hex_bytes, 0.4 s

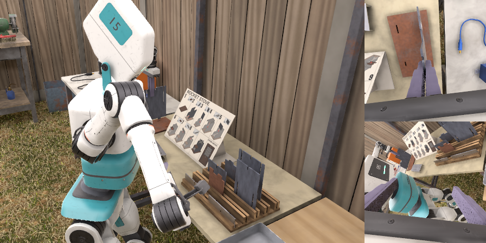R -13 603 810, 1 42 91, 41 83 -39, 128. L -167 766 1938, 0 100 0, -57 0 82, 4. Base. Camera 951, 1 44 90, 100 -2 0

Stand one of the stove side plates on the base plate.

8008008008008008000008078008918027F37FFFFC800800800
